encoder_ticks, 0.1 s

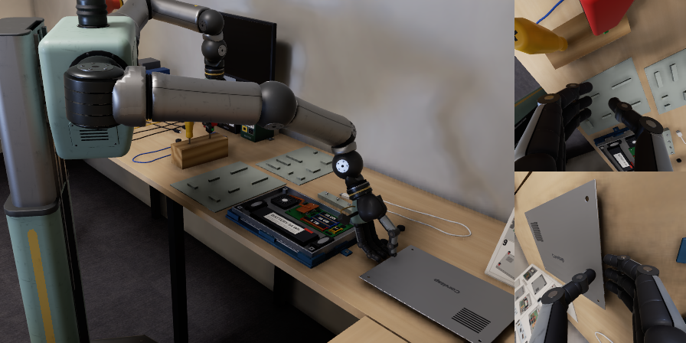R joints 87 -1 -129 46 -72 -13 22, 716 -210 814, 33 -52 -78, -42 66 -62, 13, tips 0 -16 145, 23 14 146, 0 14 146, -23 14 146. L joints 141 78 -140 135 -84 7 -37, 358 378 954, 1 0 -100, 100 0 1, 24, tips 0 22 145, 23 -20 147, 0 -20 147, -23 -20 147. Torso joints 718. Base. Camera 197 -1235 1532, 17 89 -42, 98 -17 2
3033,2032,585,2570,1227,1903,2295,13,0,-16,145,23,14,146,0,14,146,-23,14,146,3657,2932,459,3579,1094,2128,1626,24,0,22,145,23,-20,147,0,-20,147,-23,-20,147,718,0,0,2048

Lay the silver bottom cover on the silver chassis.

3023,2024,580,2546,1235,1908,2284,17,0,-19,145,23,16,146,0,17,146,-23,17,146,3657,2931,459,3579,1094,2128,1626,24,0,22,146,23,-21,147,0,-21,147,-23,-21,147,718,0,0,2048
